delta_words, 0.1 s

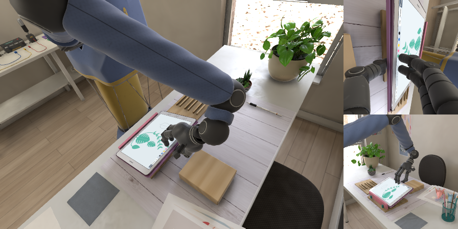R -75 577 402, -52 74 42, -57 -67 47, 16, tips 0 -34 177, 15 4 176, -15 4 177. Base. Camera 698, -9 72 68, 99 12 0

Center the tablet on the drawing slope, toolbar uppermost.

R left 1 down 2 tipaway 0 close 15t500508498i500496499m500496499 B500500500
